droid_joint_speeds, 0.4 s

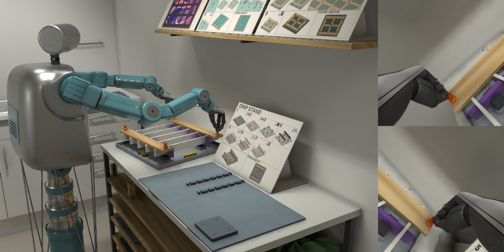R joints 65 17 -22 48 26 -61 4, 714 -293 125, 9 0 -100, 100 2 9, 0, tips 14 45 123, 22 50 125, 5 49 124. L joints 85 10 -86 45 54 -49 42, 712 107 124, 10 0 -100, -99 7 -10, 0, tips 13 -45 122, 21 -50 125, 4 -49 124. Torso joints 356. Base. Camera -474 -1719 687, 56 78 -28, 81 -59 -2

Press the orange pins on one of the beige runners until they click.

[0.00, 0.00, 0.00, -0.01, 0.00, 0.00, 0.00, 1.00, 0.000, 0.000, 0.000, 0.000, 0.000, 0.000, 0.000, 0.000, 0.000, -0.01, -0.01, 0.00, -0.02, 0.00, 0.01, -0.01, 1.00, 0.000, 0.000, 0.000, 0.000, 0.000, 0.000, 0.000, 0.000, 0.000, 0.000, 0.000, 0.000, 0.000]
